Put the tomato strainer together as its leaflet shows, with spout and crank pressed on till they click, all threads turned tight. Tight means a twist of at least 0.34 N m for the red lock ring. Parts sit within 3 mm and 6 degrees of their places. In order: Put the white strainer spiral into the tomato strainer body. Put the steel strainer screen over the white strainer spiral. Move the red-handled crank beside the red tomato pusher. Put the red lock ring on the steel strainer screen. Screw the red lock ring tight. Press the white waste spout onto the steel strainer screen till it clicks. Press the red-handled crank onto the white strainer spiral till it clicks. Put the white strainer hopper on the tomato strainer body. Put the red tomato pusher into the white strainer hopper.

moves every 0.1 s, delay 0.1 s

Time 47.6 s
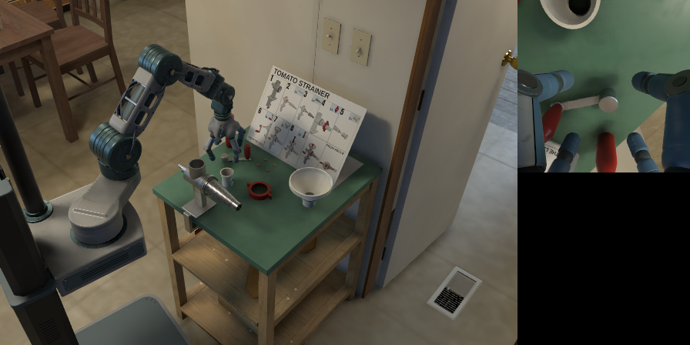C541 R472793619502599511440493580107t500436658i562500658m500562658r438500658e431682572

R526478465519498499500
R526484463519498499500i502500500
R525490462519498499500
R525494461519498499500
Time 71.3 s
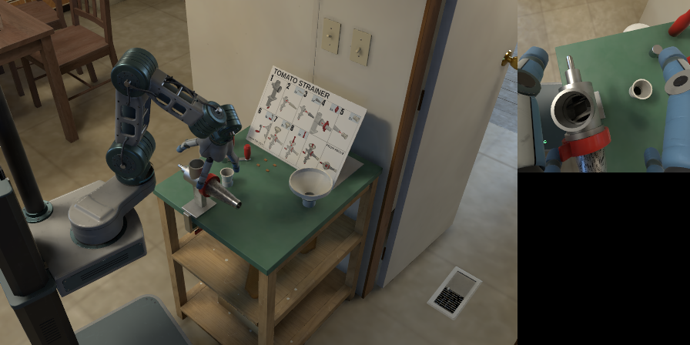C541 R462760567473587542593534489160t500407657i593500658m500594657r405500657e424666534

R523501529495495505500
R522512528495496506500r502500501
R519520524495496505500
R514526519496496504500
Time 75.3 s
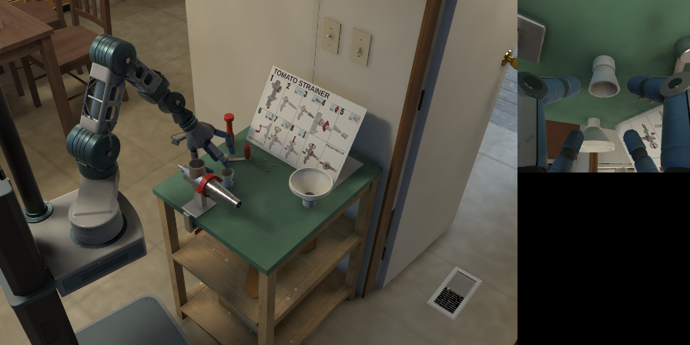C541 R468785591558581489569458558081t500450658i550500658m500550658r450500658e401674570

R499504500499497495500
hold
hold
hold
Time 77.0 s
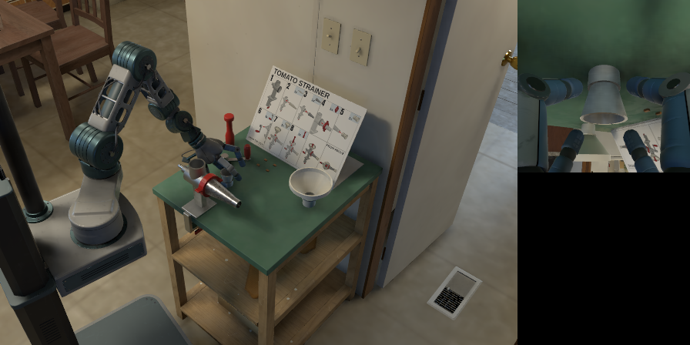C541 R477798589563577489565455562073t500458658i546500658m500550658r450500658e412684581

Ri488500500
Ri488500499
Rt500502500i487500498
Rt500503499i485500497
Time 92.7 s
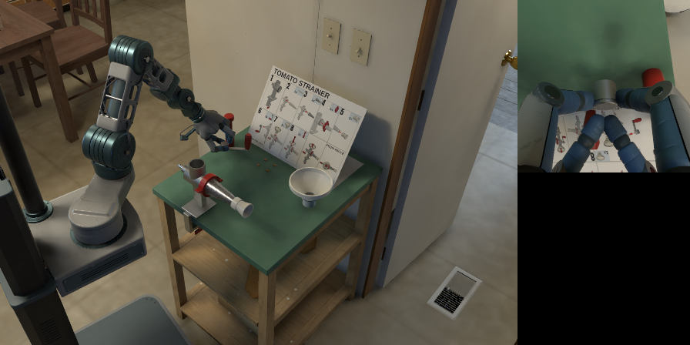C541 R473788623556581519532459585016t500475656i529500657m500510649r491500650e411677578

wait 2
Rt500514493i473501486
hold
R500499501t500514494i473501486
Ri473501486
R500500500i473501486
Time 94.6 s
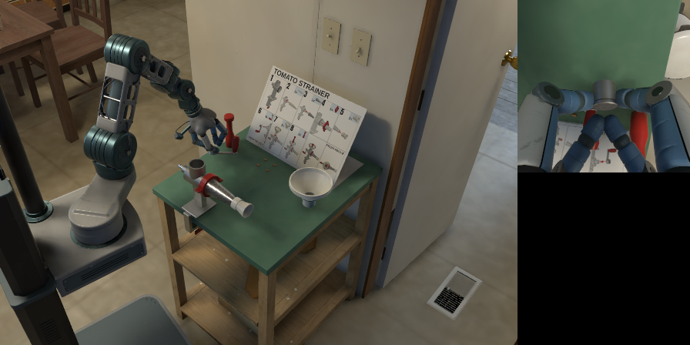C541 R462786616538592506500493600017t500475656i529500657m500510649r491500650e410674572

R486498492487486506500i473502486
R487498492487487506500i473502486
R486498492487487505500i473502486
R486498492487486505500i473502486
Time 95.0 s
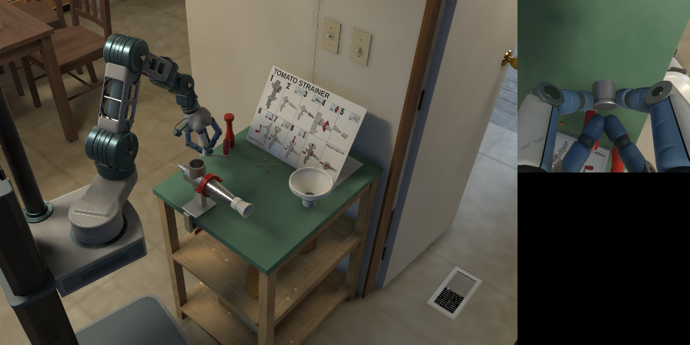C541 R456786612530595495479512597017t500475656i529500657m500510649r491500650e410673572

R486499492487486506500i473502486
R487499492487486506500t500514494i473502485
R487498492487486505500i473502485
R486498492487487505500i473502486
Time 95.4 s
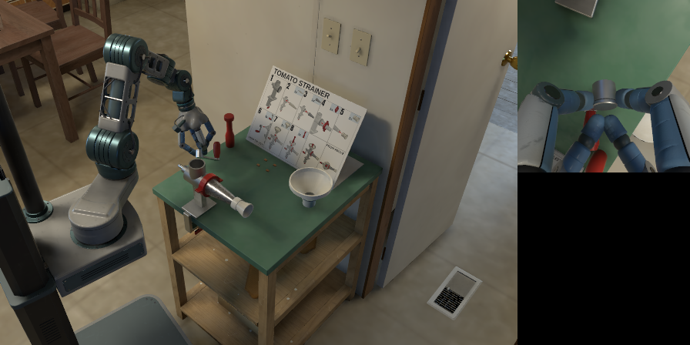C541 R450785608525595482458527587017t500475656i529500657m500510649r491500650e409674574

R487498493487487506500i473502486
R487499493487486506500i473502486
R486499492487486505500i473502486
R485499492486486505500i473502486
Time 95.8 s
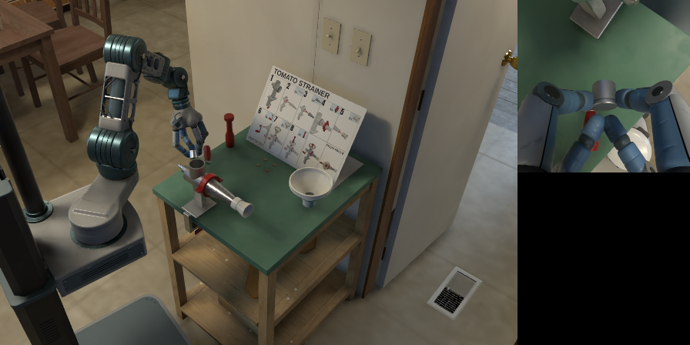C541 R444784605522593469439538570017t500475656i528500657m500510649r491500650e407676578

R486499492486487505500i473502486
R486499492487487505500i473502486
R486498491487486506500i473502486
R485498491487486506500i473502486
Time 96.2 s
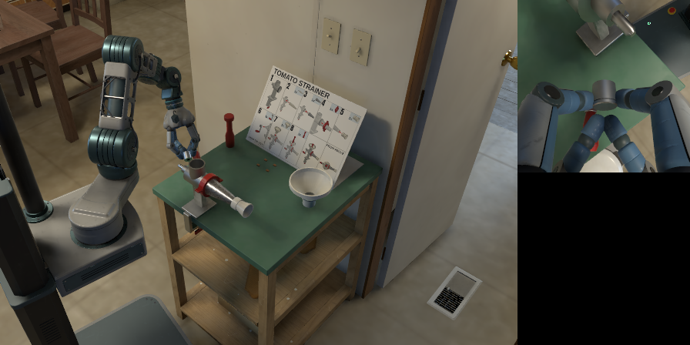C541 R438784601523587456424544548017t500475656i528500657m500510649r491500650e404679583

R486499492487486505500i473502486
R485499492487486505500i473502486
R485499492487487505500i473503486
R485499491487487505500i473503486
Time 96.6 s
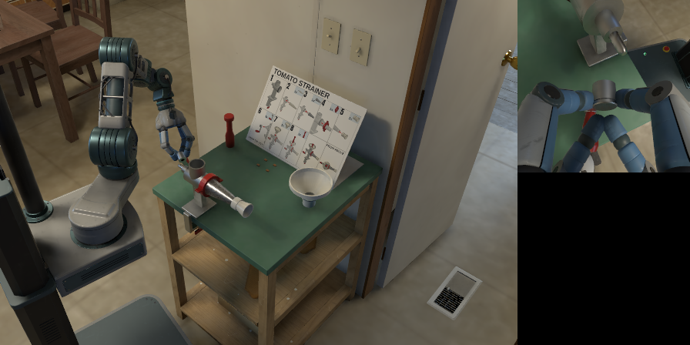C541 R432783597526579445413544522017t500475656i528500657m500510649r491500650e399682587

R485499491486486506500i473503486
R485499491486486506500i473503486
R486499492487486505500i473503485
R490499490489488504500i473503485
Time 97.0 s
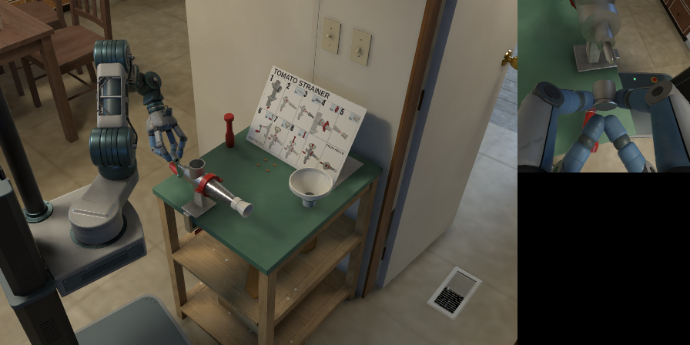C541 R426782593532570436408538496017t500475656i528500657m500510649r491500650e393687591

R495499489491491504500i473503485
R503500488494494503500i473503486
R510500487497497501500i473503486
R510500489i473503486
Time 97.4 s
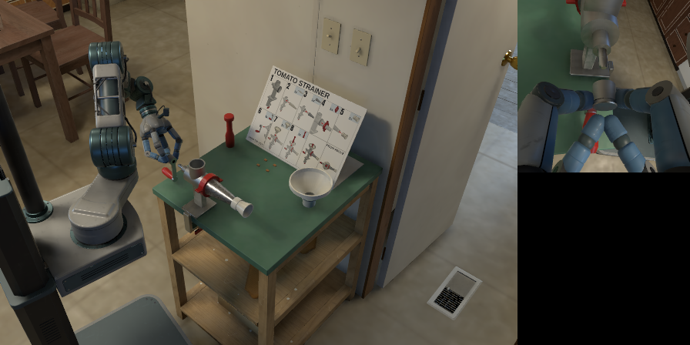C541 R424782589538563432408531477017t500474656i528500656m500510649r491500650e389688592

R505499494i473503486
Ri473503486
Ri473503485
Ri473503485
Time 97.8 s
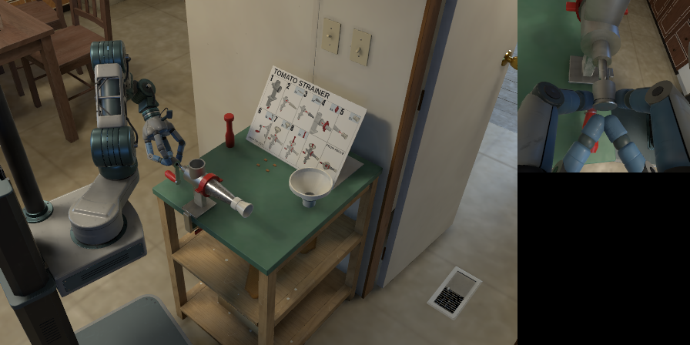C541 R426781586539563432408531477017t500474656i528500656m500510649r491500650e391687591

R500500500499500500500i473503485
R500501499498499500500i473503486
R501501499498498499500i473503486
R501500498498498499500i473503486
R500500498498498499500i473503485
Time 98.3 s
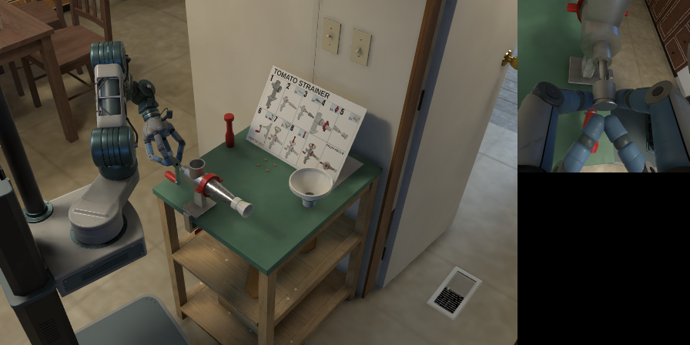C541 R427782585540561432408531475017t500474656i528500656m500510649r491500650e390688592

R500501498497498500500i473503485
R502501497498498500500i473503485
R504500496i473503486
R505499495i473503486
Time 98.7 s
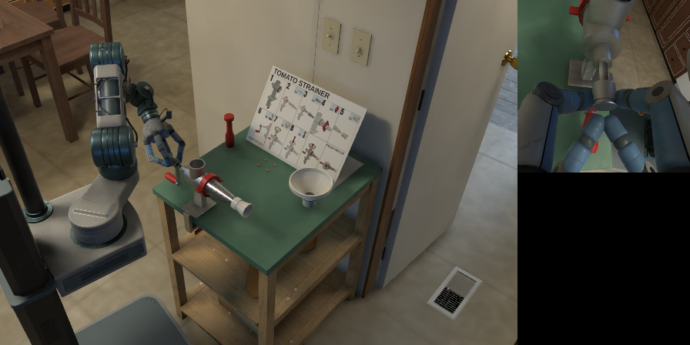C541 R427782585542559431409531471017t500474656i528500656m500510649r491500650e389690593

R505500495i473503486
R506500495i473503485
R507500494i473503485
R505501494i473503485
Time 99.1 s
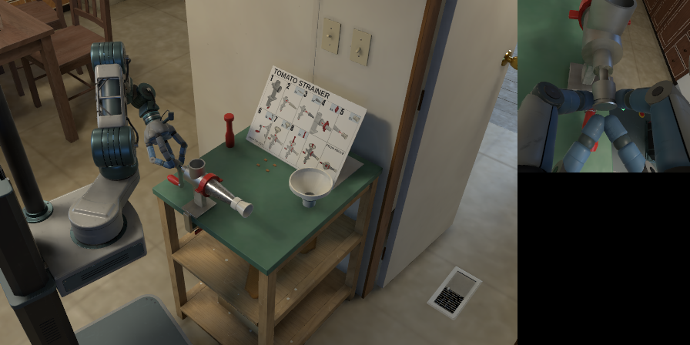C541 R429782582542559431409531471017t500474656i528500656m500510649r491500650e391688592

R502504496i473503486
R500504498i473503486
Ri473503486
Ri473503486
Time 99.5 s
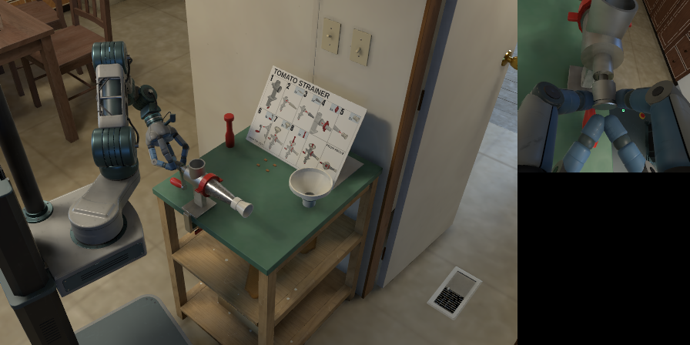C541 R430783581543558431410531471017t500474656i528500656m500510649r491500650e392688592

Rt500514495i473503486
Ri473503486
R501501499i473503485
R502499499i473503486
R503498498i473503486
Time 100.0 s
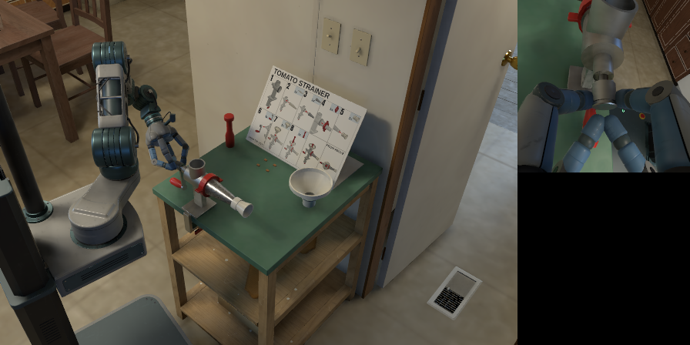C541 R430782581543558431410531471017t500474657i528500656m500510649r491500650e392688592

R504498497i473503486
R504499496t500514493i473503486
R504499497i473503486
R503498498502502502500i473503486
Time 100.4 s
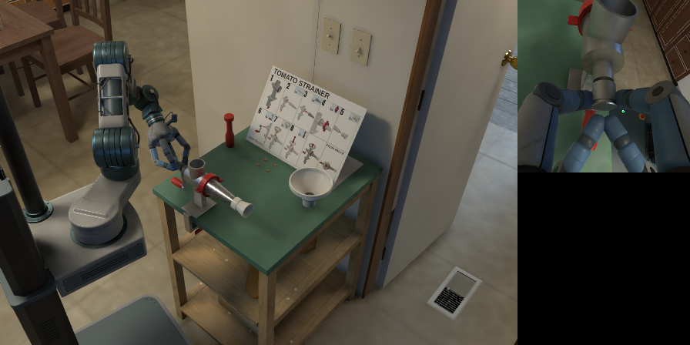C541 R432782580542559431409531471017t500474657i528500656m500510649r491500650e393687591

R502497500505503505500i473503486
R501496501506504507500i473503486
R501496501507504508500i473503486
R500497502506503506500i473503486
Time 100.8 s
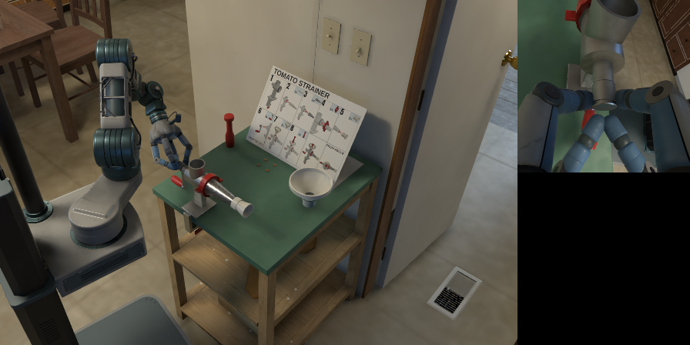C541 R432781580535566433406526477017t500474656i528500656m500510649r491500650e397683587

R499497503504502504500i473503486
R497498504502501502500t500514494i473503486
R495498505i473503486
R494498506i473503486
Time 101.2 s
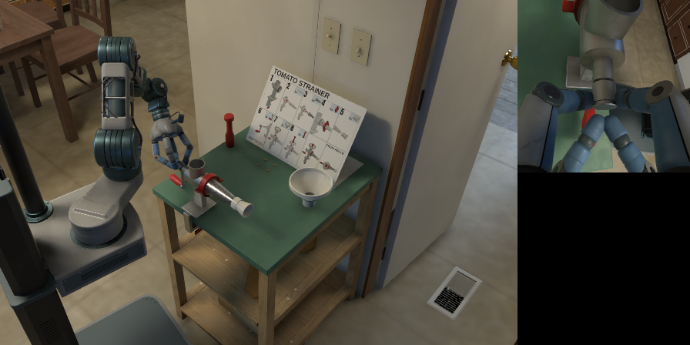C541 R432781581529571436404522481017t500474656i528500656m500510649r491500650e400680583

R494499507i473503486
R495499506499500499500i473503486
R496500503497499498500i473503486
R497502501495497496500i473503486
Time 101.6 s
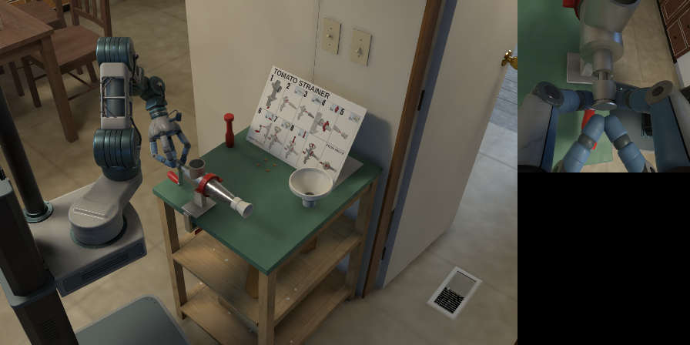C541 R430780583530571436405522480017t500474656i528500656m500510649r491500650e399680584

R499503500494496493500i473503486
R499503499494496492500i473503486
R500503498494496493500i473503486
R500502498495497495500i473503486
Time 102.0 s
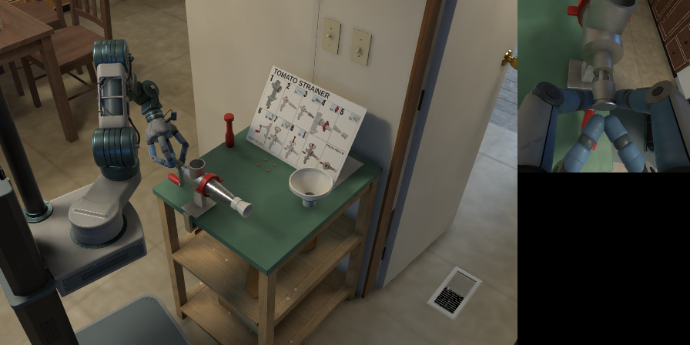C541 R429782583539562432408529473017t500474656i528500656m500510649r491500650e394685589

Ri473503486
Ri473503486
Ri473503486
Ri473503486
Ri473503486
R501499499501500502500i473503486
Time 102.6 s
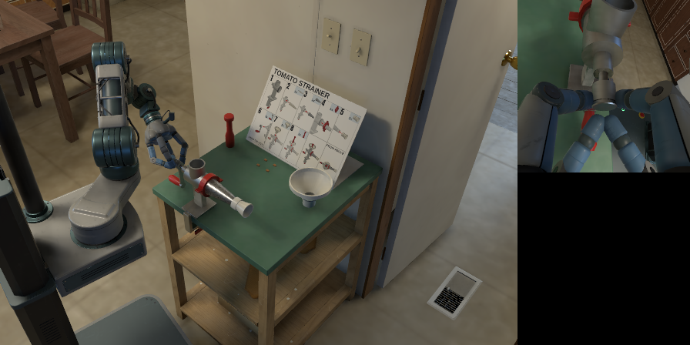C541 R429782582542558431410531471017t500474656i528500656m500510649r491500650e391688592

R502499498501500503500i473503486
R504499497501500503500i473503486
R503501497i473503486
R501503497i473503486
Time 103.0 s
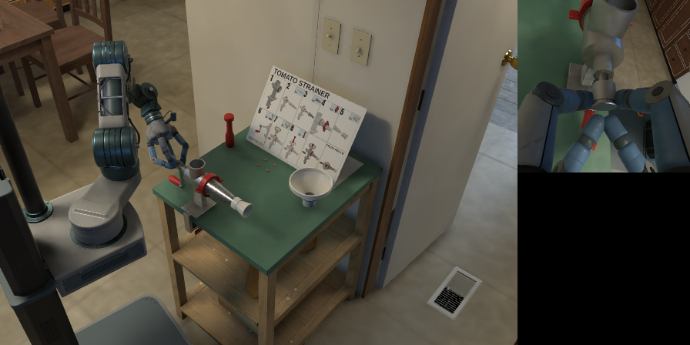C541 R430782582541561432409528471017t500474656i528500656m500510649r491500650e393687590

R500504498i473502486
Ri473502486
R500502499i473502486
Ri473502486
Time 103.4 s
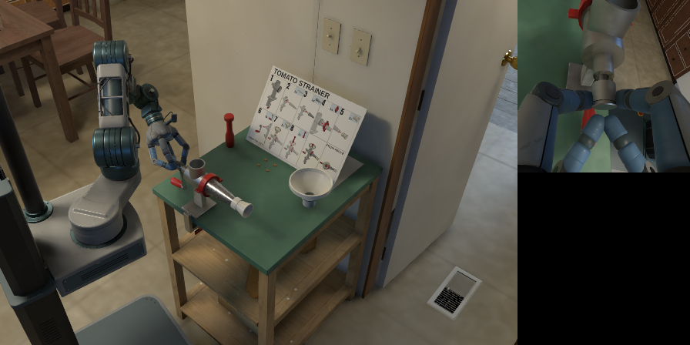C541 R430782581541561432409528471017t500474656i528500656m500510649r491500650e393687590

Ri473502486
Rt500511496i479502490m500498499r501500500
Rt500492504i507502504m500514507r475500511
Rt500468508i547501506m500542515r429500512
Rt500449505i587500488m500568511r402500496
Rt500450499i585500479m500562503r410500480
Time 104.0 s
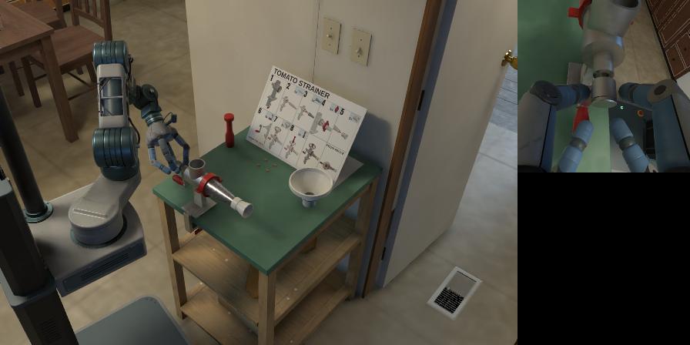C541 R430783581541561432409528471059t500455663i550500663m500533661r452500664e393687591

Rt500465495m500542496
Rt500480494m500526493
Ri509500492m500514496r490500492
Rt500495498r495500495
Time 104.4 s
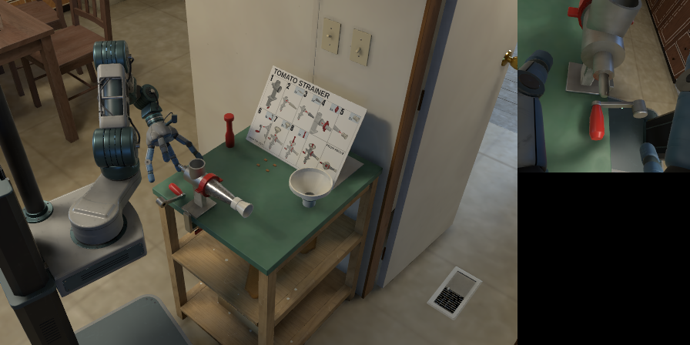C541 R430783581540561432409528471160t500409659i621500641m500588659r380500642e393687590

Ri502500498r497500497
hold
hold
hold
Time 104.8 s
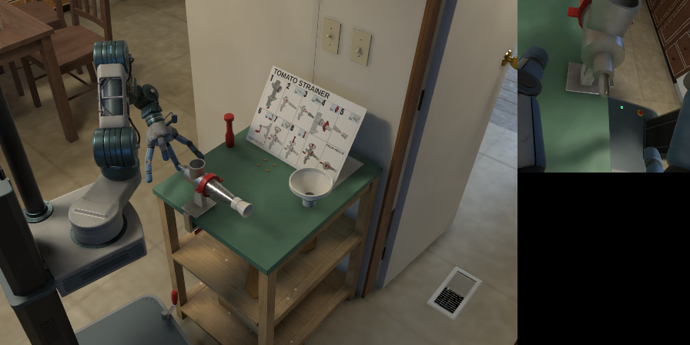C541 R430783581540561432408528471160t500406657i624500638m500593658r376500638e393687590

hold
hold
hold
hold
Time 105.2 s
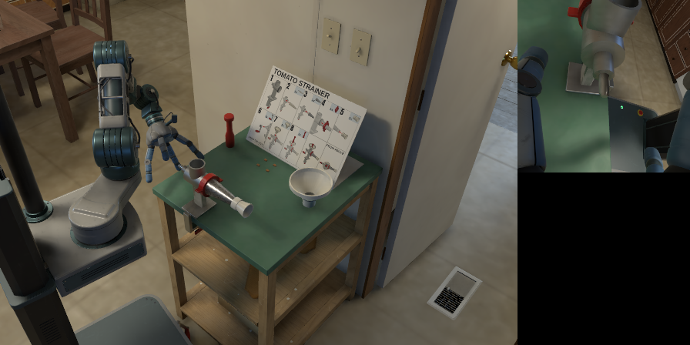C541 R430783581540561432408528471160t500406657i624500638m500593658r376500638e393687590

hold
hold
hold
hold
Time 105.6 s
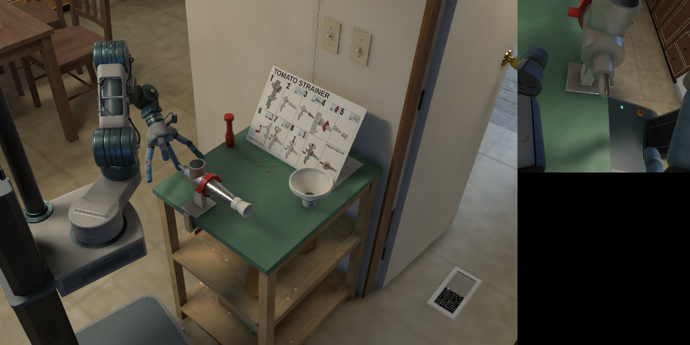C541 R430783581540561432408528471160t500406657i624500638m500593658r376500638e393687590

hold
hold
R496494506
R492487514
